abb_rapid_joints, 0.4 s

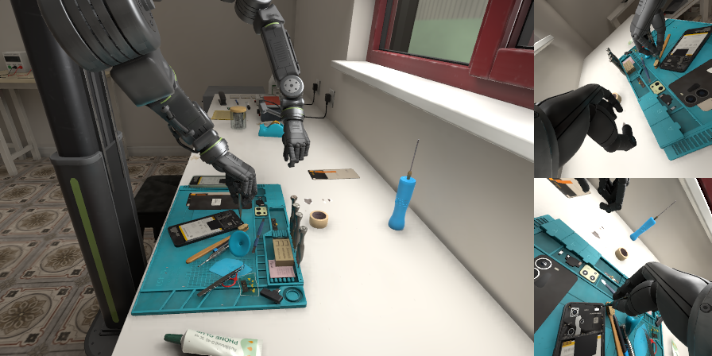R joints 26 49 -99 105 162 67 -72, 308 -214 823, 0 -9 -100, 99 -11 1, 1, tips 13 29 105, 19 39 105, 6 47 106, -8 35 52, -18 33 47. L joints 66 0 -135 58 156 -13 -77, 434 -70 846, -6 0 -100, -13 99 1, 14, tips 14 -21 91, 14 -59 92, 5 -37 63, -8 -33 55, -18 -33 50. Torso joints 928. Base. Camera 324 -808 1180, 6 89 -45, 100 -6 2
T_ROB_R: MoveAbsJ [26.4,48.6,-98.7,104.5,162.3,66.8,-72.2], vmax, fine, tool0;
T_ROB_R: g_MoveTo 1.0;
T_ROB_R: Set_thumb [12.9,29.4,104.9];
T_ROB_R: Set_index [19.0,39.5,104.7];
T_ROB_R: Set_middle [5.7,46.6,105.9];
T_ROB_R: Set_ring [-8.3,34.7,51.6];
T_ROB_R: Set_little [-18.3,33.3,46.6];
T_ROB_L: MoveAbsJ [65.9,0.3,-134.7,57.5,156.4,-12.8,-76.5], vmax, fine, tool0;
T_ROB_L: g_MoveTo 14.4;
T_ROB_L: Set_thumb [14.0,-20.6,90.6];
T_ROB_L: Set_index [14.2,-58.5,91.8];
T_ROB_L: Set_middle [5.4,-36.7,62.5];
T_ROB_L: Set_ring [-8.0,-33.4,55.4];
T_ROB_L: Set_little [-18.1,-32.8,49.7];
Set_torso [928.3];
Set_base [0.0,0.0,0.0];

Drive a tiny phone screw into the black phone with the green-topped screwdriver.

T_ROB_R: MoveAbsJ [15.9,45.4,-84.2,103.7,164.0,74.1,-72.3], vmax, fine, tool0;
T_ROB_R: g_MoveTo 0.0;
T_ROB_R: Set_thumb [12.2,33.6,103.8];
T_ROB_R: Set_index [18.9,39.1,104.7];
T_ROB_R: Set_middle [5.6,44.2,104.9];
T_ROB_R: Set_ring [-8.3,34.8,51.6];
T_ROB_R: Set_little [-18.1,33.3,46.5];
T_ROB_L: MoveAbsJ [66.0,0.3,-134.7,57.6,156.4,-12.8,-76.5], vmax, fine, tool0;
T_ROB_L: g_MoveTo 14.2;
T_ROB_L: Set_thumb [14.0,-20.4,90.6];
T_ROB_L: Set_index [13.6,-57.9,92.0];
T_ROB_L: Set_middle [5.4,-36.7,62.6];
T_ROB_L: Set_ring [-8.1,-33.5,54.9];
T_ROB_L: Set_little [-17.8,-32.3,49.9];
Set_torso [927.4];
Set_base [0.0,-0.1,0.0];
